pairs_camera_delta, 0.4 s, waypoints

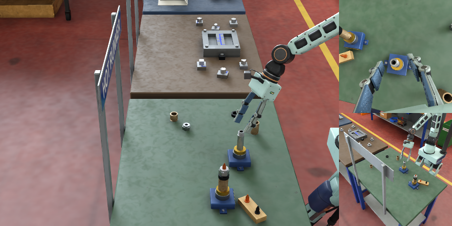R 268 34 1795, -43 84 34, -38 -51 77, 60. Base. Camera 1179, -1 -84 -55

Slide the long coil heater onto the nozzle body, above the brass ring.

position x=+29 y=-26 z=+65 rotation rx=+1.6 ry=+14.3 rz=-4.2 grip=-3 | base forward=+0 left=+0 turn_left=+0.0
